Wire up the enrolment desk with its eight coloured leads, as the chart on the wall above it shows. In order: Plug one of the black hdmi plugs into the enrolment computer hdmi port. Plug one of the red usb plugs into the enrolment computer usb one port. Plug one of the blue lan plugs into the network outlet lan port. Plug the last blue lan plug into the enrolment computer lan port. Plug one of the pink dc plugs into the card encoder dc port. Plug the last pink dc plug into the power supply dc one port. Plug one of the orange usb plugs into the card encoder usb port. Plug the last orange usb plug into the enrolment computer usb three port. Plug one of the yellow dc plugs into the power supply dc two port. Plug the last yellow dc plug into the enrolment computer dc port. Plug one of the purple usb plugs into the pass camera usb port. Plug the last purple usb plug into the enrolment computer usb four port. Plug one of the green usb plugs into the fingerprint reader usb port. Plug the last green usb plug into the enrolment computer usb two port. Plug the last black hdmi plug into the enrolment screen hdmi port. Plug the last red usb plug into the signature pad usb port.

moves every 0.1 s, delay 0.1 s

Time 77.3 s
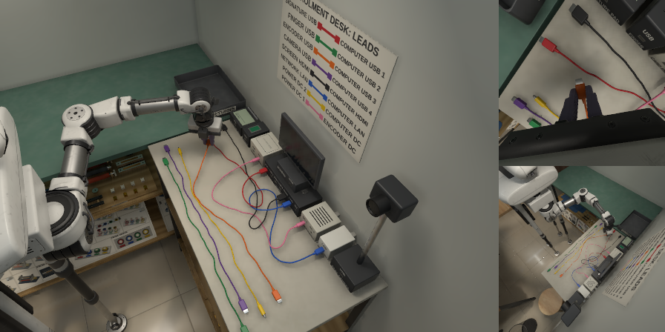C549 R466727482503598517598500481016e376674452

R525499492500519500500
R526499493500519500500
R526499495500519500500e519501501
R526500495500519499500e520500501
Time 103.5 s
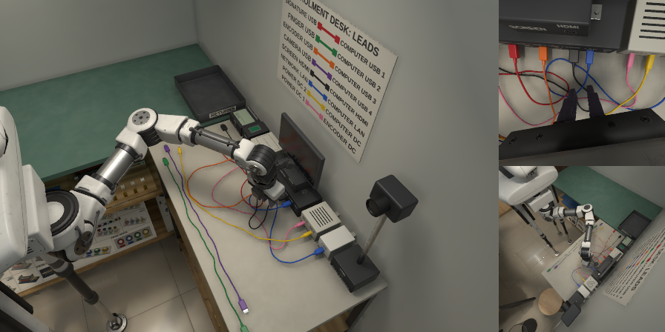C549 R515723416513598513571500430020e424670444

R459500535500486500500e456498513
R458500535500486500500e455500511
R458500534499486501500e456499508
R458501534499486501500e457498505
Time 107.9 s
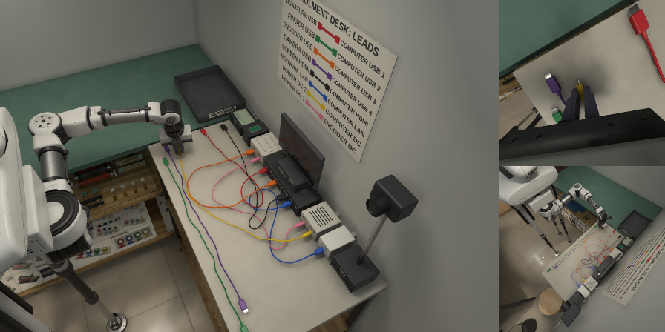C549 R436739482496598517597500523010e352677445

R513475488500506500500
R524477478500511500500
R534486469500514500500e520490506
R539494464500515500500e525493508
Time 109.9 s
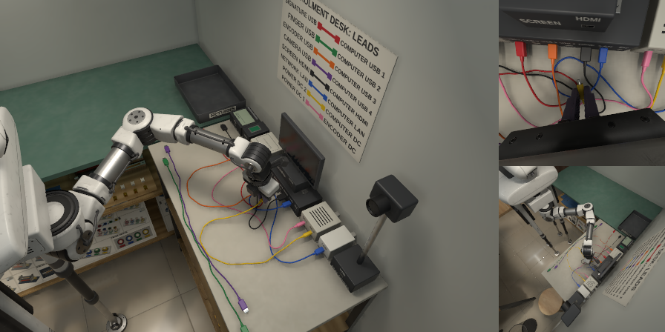C549 R516726417513598512567500426010e425672444

R527515487500515499500e521510490
R515518496500514499500e511512496
R507514501500510499500
R503508501500505500500
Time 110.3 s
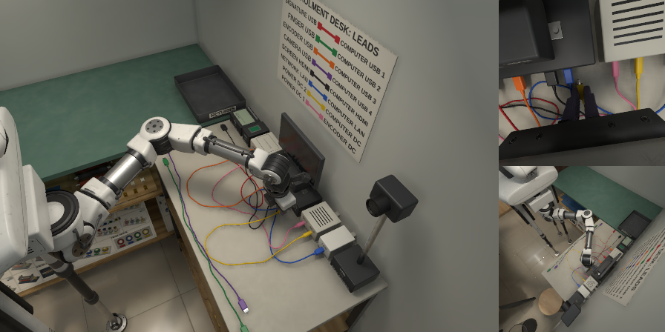C549 R528732410515598509549500413010e435676439

R500503500500502500500
R500501500
hold
hold
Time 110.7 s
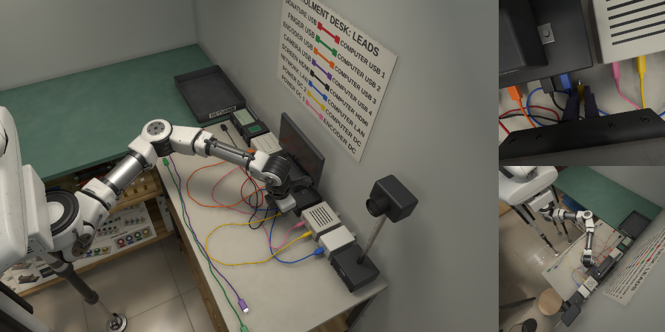C549 R529734411516598508544500410010e435678439

hold
R503500497
R506499495
R509499497
R509500502
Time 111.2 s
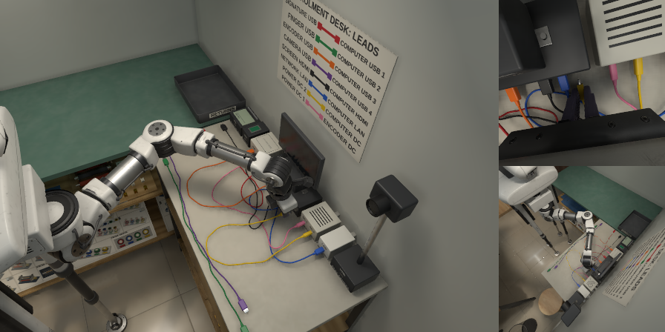C549 R530734409516598508544500410010e437678438

R508500503
R507500503
R506500503
R506500504
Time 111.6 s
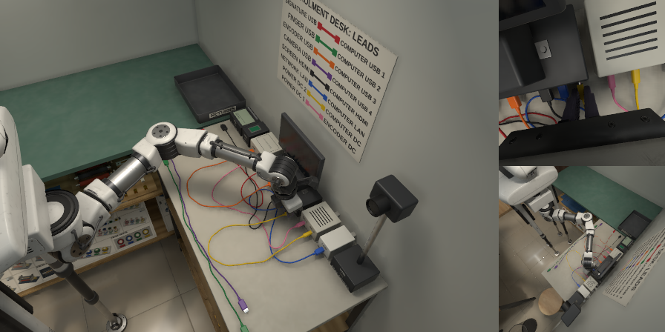C549 R534734410516598508544500410010e439679437

R508500504501500499500
R509500504
R508500504
hold
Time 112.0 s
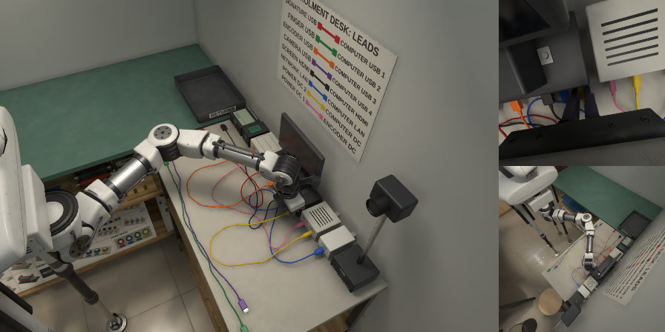C549 R535734411515599508545501410010e441679435

R502500501
R499500500
hold
hold
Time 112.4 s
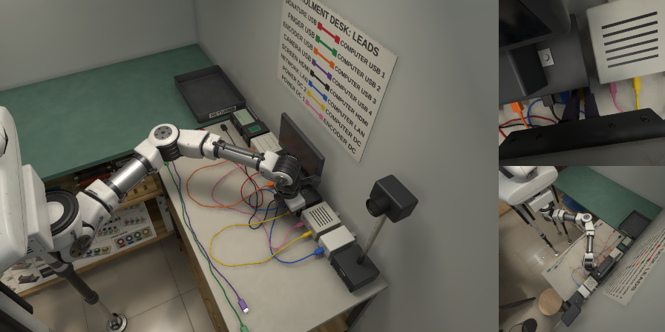C549 R535734411516598509544500410010e440679436

hold
hold
R499500499500500500510
hold
hold
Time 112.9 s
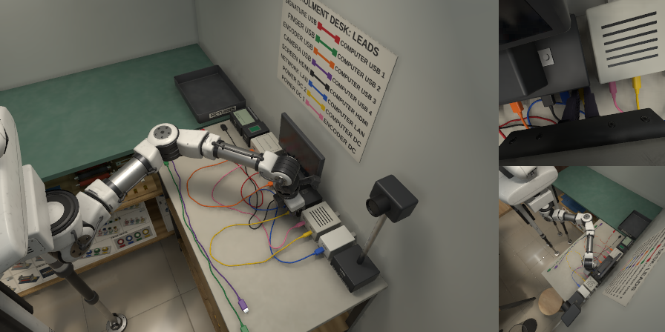C549 R535734411516598509544500410010e440679436

hold
R498494499e498492500
R496485496
R492478491500502500500
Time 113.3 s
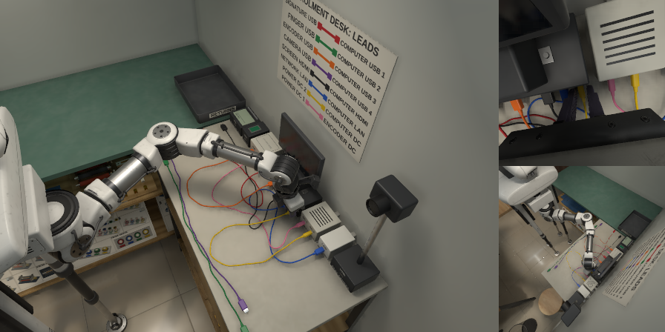C549 R535732411516598509544500410020e440678436

R489478484500507500500
R487483477500512501503
R487489471500516501500
R487495469500519500500
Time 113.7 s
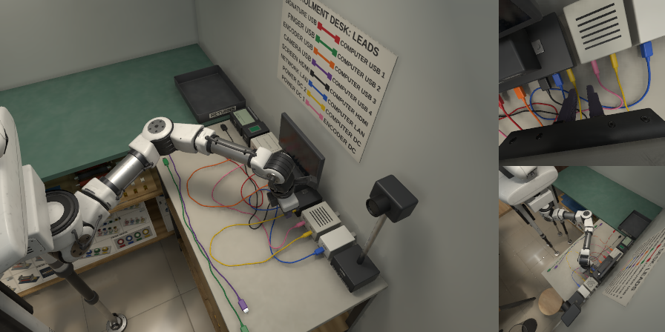C549 R530724403517598507533501405020e438674437

R487498468499520500500e498499501
R486500468499519501500e498499501
R486501468500519501500e500500500
R485501468500519500500
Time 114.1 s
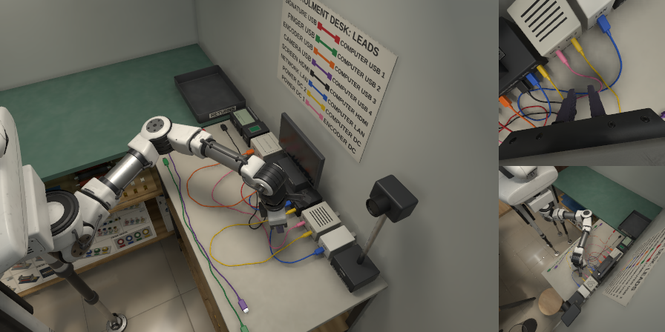C549 R524723389518598501504500400023e437673437

R485500468500519500500
R484500468500520501500
R484500468500520501500
R484500468499519500500e505502497
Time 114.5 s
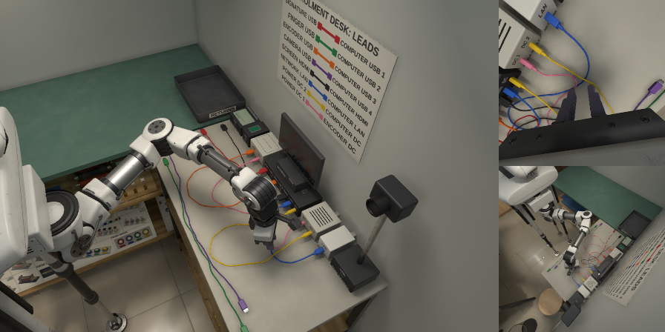C549 R517723375517598496474501403023e438674437

R484501469499519500500e504499497
R484501469500519500500e507501495
R484502469500519501500e509503494
R484504469500520501500
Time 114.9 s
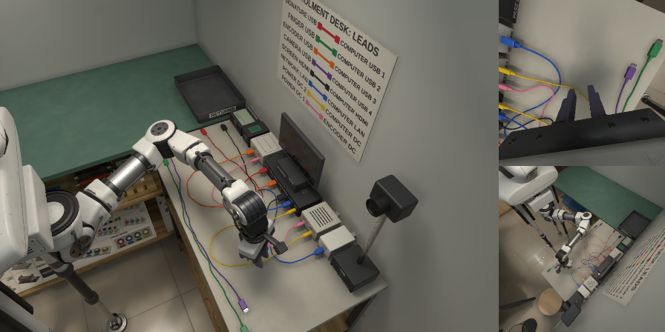C549 R510723362516598491448501415023e441675435

R484505469500520500500
R484506469500519500500
R484507470499519500500
R485508472499519500500
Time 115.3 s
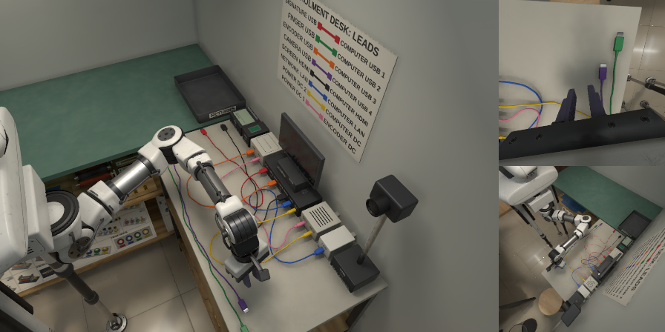C549 R502726349512598488425501433023e445677432

R488507476500518500500e511504491
R491505482500514501500e509501492
R494503490500509501500
R497502496500505500500
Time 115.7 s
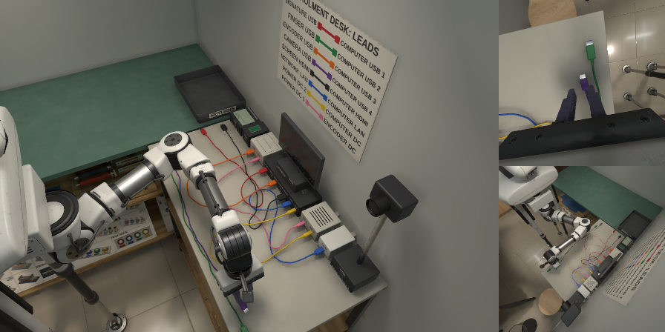C549 R497728339508599485411500454023e450680428

R499501498
hold
hold
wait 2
R500505500500498500500
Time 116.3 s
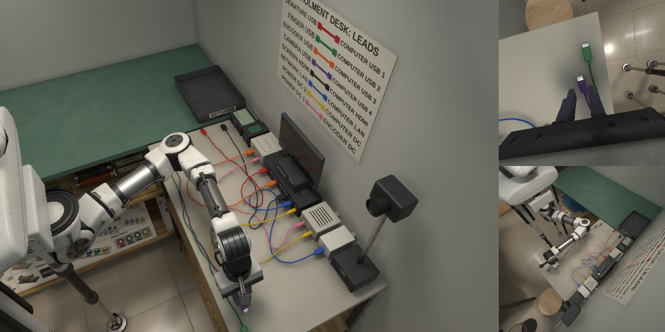C549 R497729339508599485410500455023e451680427

R500511500500497500500
R500514500500496500500
R499513500500496500500
R499513500500497500500
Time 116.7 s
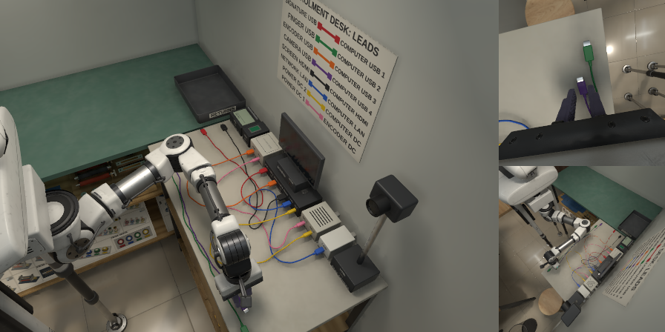C549 R497733339508598485412500452023e451682428

R500513500
R500511500
R500507500
R500503500
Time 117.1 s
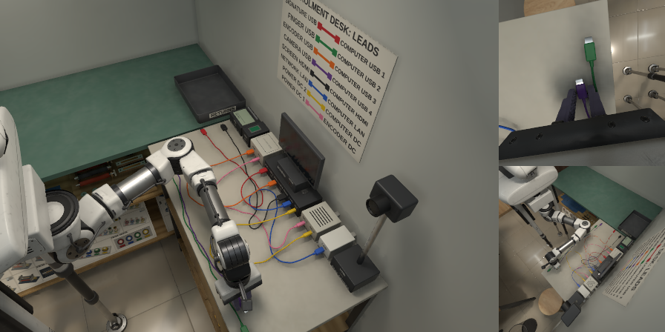C549 R497738339509598485414500450023e451685428

hold
R500501500500499500477
Re499496501
hold
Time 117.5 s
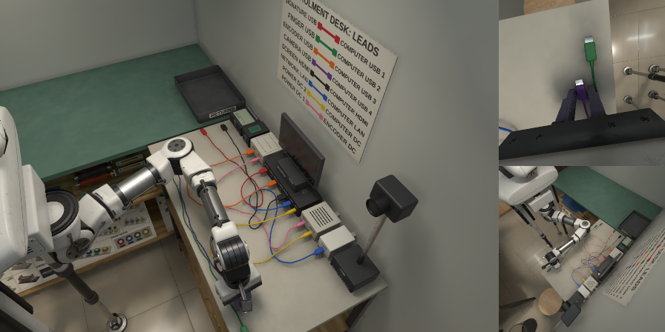C549 R497738339509598485414500449023e451685428

hold
hold
hold
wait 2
R501491500
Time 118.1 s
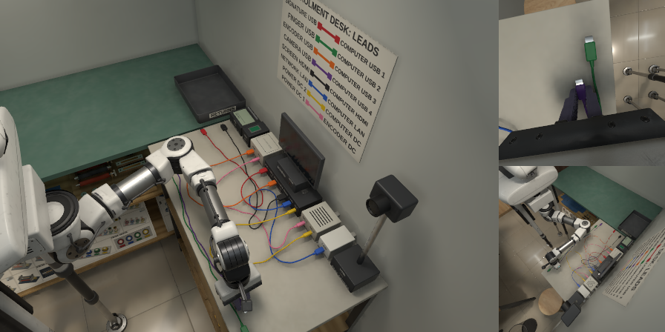C549 R497738339509598485414500449016e450684428

R503481501500498500500
R509477503500493500500
R516480504500488500500
R522486505500484500500
